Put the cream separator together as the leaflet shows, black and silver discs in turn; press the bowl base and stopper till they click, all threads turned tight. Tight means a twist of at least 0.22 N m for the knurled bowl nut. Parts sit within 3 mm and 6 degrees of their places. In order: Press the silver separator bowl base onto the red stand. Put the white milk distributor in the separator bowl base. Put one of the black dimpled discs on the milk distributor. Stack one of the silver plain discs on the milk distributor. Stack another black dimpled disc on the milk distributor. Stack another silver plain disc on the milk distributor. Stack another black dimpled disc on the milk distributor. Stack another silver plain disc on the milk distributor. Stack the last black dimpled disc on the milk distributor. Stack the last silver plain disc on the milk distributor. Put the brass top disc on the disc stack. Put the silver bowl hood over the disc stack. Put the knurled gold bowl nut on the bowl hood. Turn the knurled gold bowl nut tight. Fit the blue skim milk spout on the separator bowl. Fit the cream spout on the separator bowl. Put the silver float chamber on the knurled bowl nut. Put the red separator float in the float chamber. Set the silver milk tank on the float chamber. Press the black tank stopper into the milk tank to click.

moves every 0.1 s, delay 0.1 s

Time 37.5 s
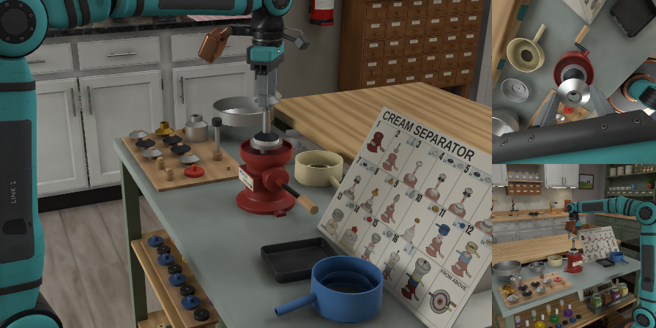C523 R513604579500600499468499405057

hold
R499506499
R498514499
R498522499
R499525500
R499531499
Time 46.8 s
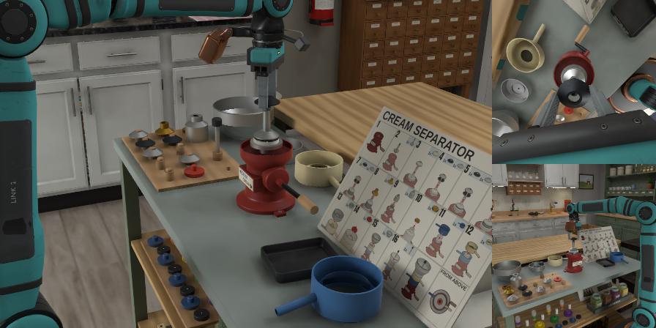C523 R513604579500600500468500405057

R499506499
R499513499
R499521499
R499524499
R499530499
R499534499
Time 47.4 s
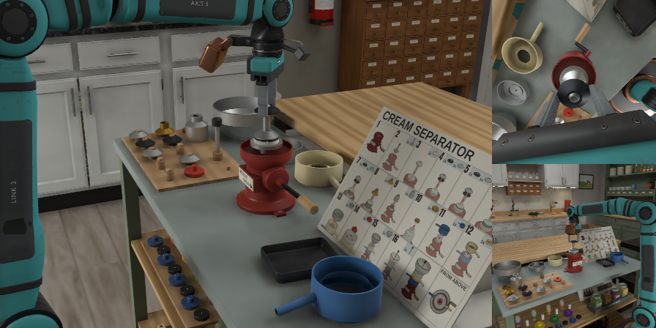C523 R513611579500600500468500405057

R499532499
R499524499
R499512499
hold
R499500499
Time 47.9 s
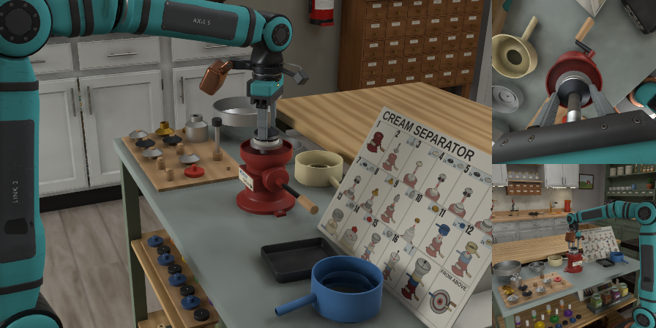C523 R513623579500600500468500405057

hold
hold
R499500499500500500513
hold
hold
hold
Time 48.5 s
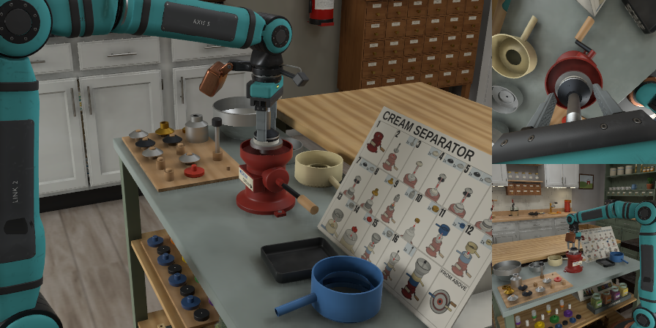C523 R513623579500600500468500405070

R499491500
R497479502
R489469510
R478466522
R467474534
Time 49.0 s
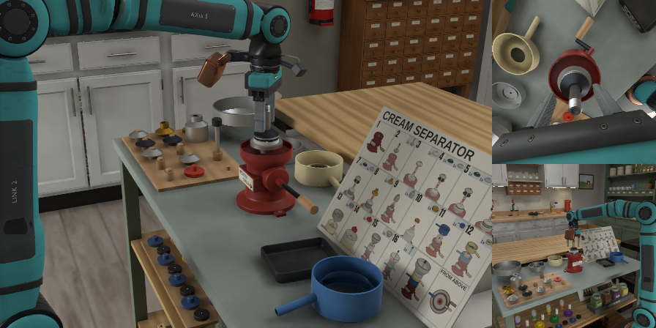C523 R511617581500600500468500405070

R460487542
R457500545
R457510545
R458517545
R458521544
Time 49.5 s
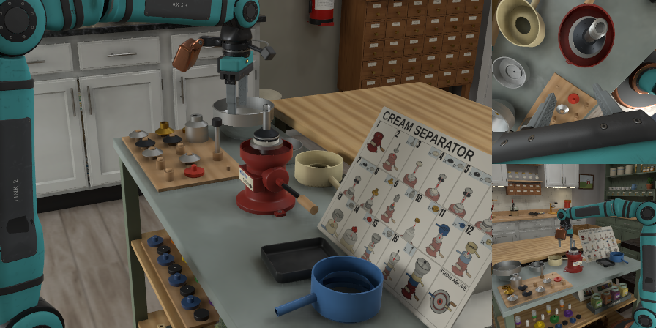C523 R495614600500600499468499405070

R459524543
R460527542
R461530540
R462533539
R464537538
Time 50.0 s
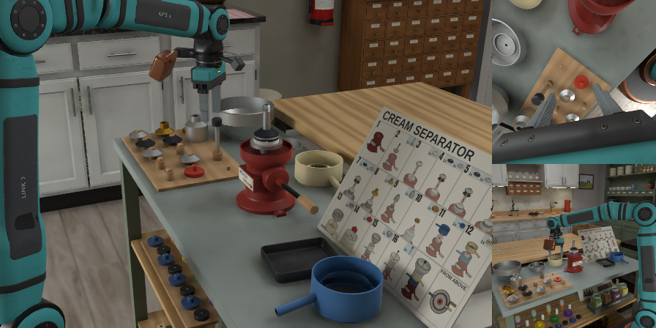C523 R478625619500600499468499405070

R466540536
R470542531
R475544525
R483539516
R491531508
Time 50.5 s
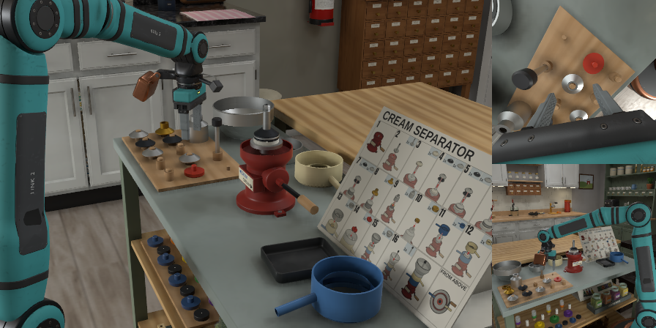C523 R465643633500600499468499405070

R496519502
R499509499
R499502499
hold
hold
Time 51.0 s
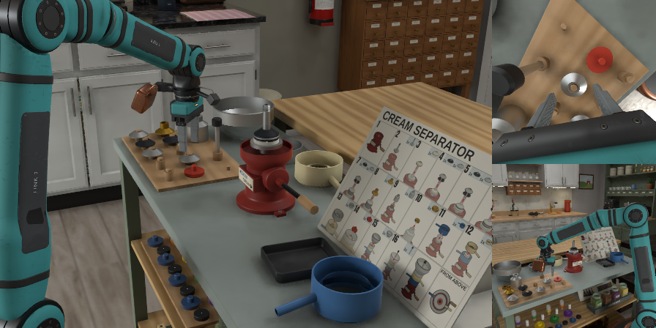C523 R463650635500600500468500405070

R499511499
R499522499
R500529499
R500524499
R500514499
hold
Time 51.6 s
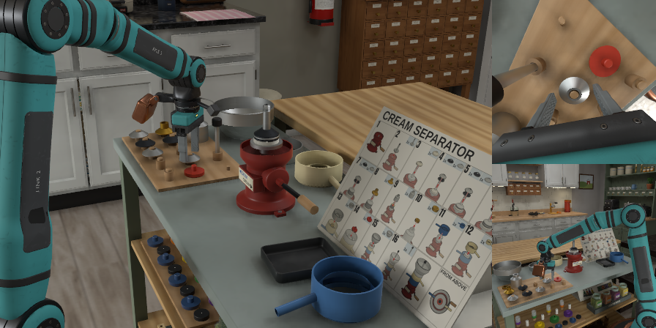C523 R463659635500600500468499405070

hold
R499498499501500500460
R499499499500500500460
R499499499500500500460
R500499499500500500490
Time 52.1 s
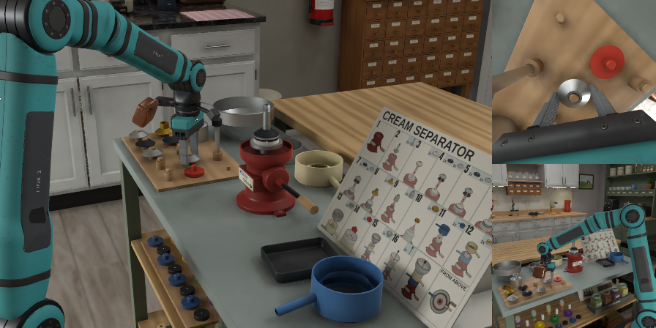C523 R463661635500600500468500405057

R500499499500500500490
R500499499500500500490
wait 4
R499488499
R500476498
R506460492
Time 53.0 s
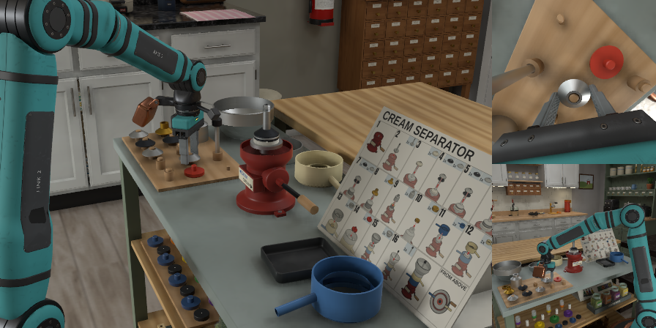C523 R463659635500600500468499405057

R513451484
R521448476
R526448470
R529451467
R531453465
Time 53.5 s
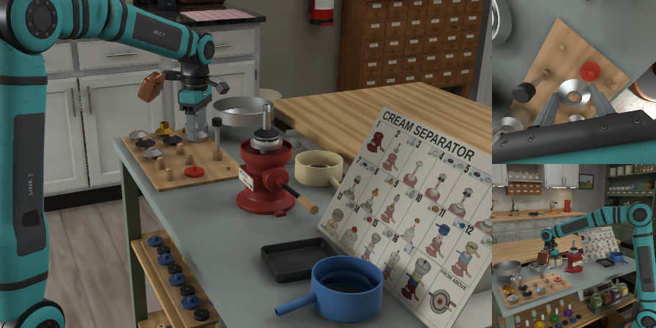C523 R471639626499600500468500405057

R532455464
R533457463
R533458462
R534459461
R535460460
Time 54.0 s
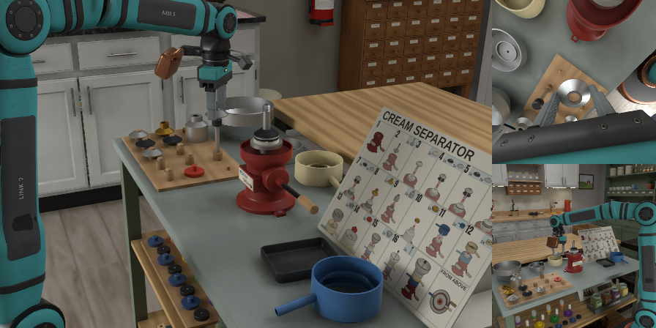C523 R485620611499600500468500405057

R536461460
R536463459
R537465459
R538469457
R539474457
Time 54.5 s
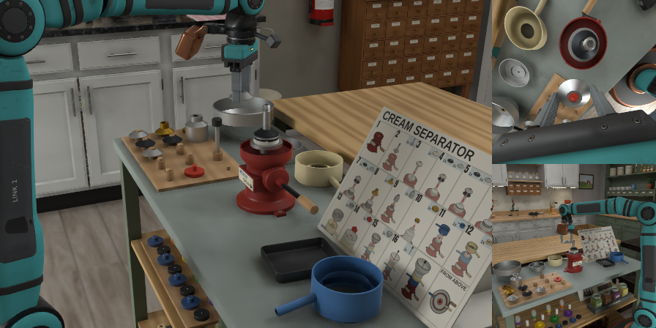C523 R500604593499600500468500405057

R535486461
R529499468
R518511480
R508515490
R502512496
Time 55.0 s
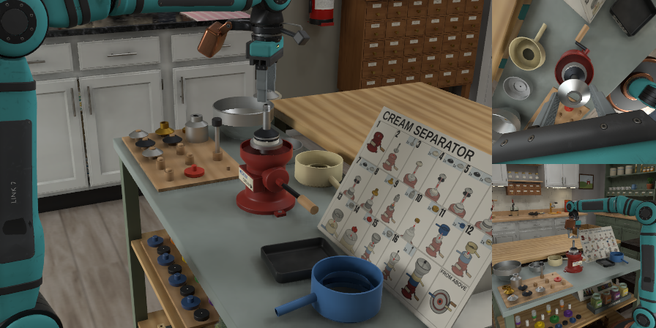C523 R513602580499600500468500405057

hold
hold
hold
R499505499
R499512499
R499519499
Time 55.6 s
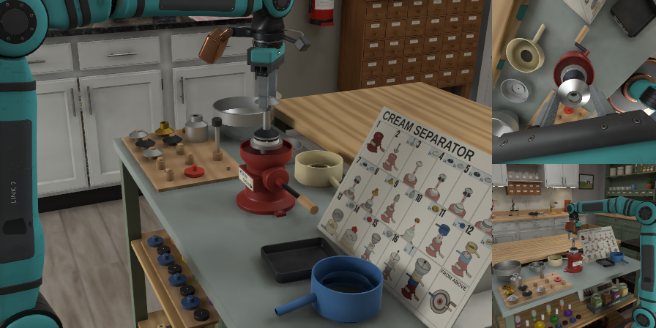C523 R513605579500600500468499405057

R499522499
R499528499
R499532499
R499530499
R499522499
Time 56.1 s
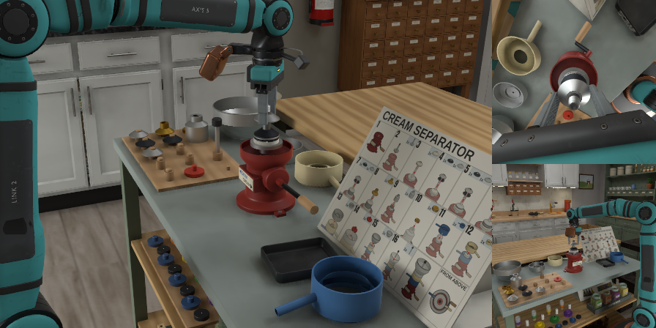C523 R513616579500600499468499405057

R499512499
hold
hold
hold
R499499499500500500513
